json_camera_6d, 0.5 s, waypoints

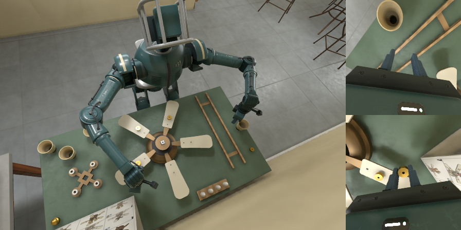R -171 329 804, -10 43 90, -8 90 -44, 25. L 389 24 1001, -3 47 88, -56 72 -40, 43. Base. Camera 1024, 11 -42 -90
{"right": {"position": [-0.171, 0.329, 0.804], "rotation": [0.992, 0.114, 0.060, -0.077, 0.896, -0.438], "gripper": 0.025}, "left": {"position": [0.389, 0.024, 1.001], "rotation": [0.829, 0.503, -0.244, -0.559, 0.724, -0.405], "gripper": 0.043}, "base": [0.000, 0.000, 0.000]}

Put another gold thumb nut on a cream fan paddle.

{"right": {"position": [-0.076, 0.309, 0.817], "rotation": [0.505, -0.759, 0.411, 0.858, 0.495, -0.139], "gripper": 0.000}, "left": {"position": [0.483, 0.144, 1.023], "rotation": [0.806, 0.434, -0.402, -0.581, 0.707, -0.403], "gripper": 0.043}, "base": [0.000, 0.000, 0.000]}
